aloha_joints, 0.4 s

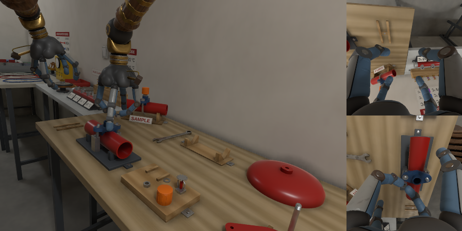R joints 12 69 -121 84 69 -59 -55, 574 46 1006, 0 0 -100, -74 67 0, 10, tips 0 -14 163, 116 0 177, 0 16 162, -116 0 176. L joints -63 49 127 124 -16 -75 -120, 500 406 1087, 39 15 -91, -70 69 -19, 110, tips 0 65 179, 64 0 179, 0 -65 179, -65 0 178. Torso joints 719. Base. Camera 199 -593 1238, 69 67 -29, 71 -69 9
[-1.099, 0.851, 2.217, 2.156, -0.278, -1.311, -2.102, 0.56, 0.000, 0.065, 0.179, 0.064, 0.000, 0.179, 0.000, -0.065, 0.179, -0.065, 0.000, 0.178, 0.215, 1.201, -2.107, 1.459, 1.200, -1.029, -0.952, 0.05, 0.000, -0.014, 0.163, 0.116, 0.000, 0.177, 0.000, 0.016, 0.162, -0.116, 0.000, 0.176, 0.719, 0.000, 0.000, 0.000]

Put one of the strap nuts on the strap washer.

[-1.099, 0.851, 2.217, 2.156, -0.278, -1.311, -2.102, 0.56, 0.000, 0.064, 0.179, 0.065, 0.000, 0.179, 0.000, -0.065, 0.179, -0.065, 0.000, 0.179, 0.218, 1.200, -2.109, 1.462, 1.197, -1.028, -0.950, 0.00, 0.000, -0.009, 0.159, 0.116, 0.000, 0.177, 0.001, 0.008, 0.156, -0.115, 0.000, 0.177, 0.719, 0.000, 0.000, 0.000]
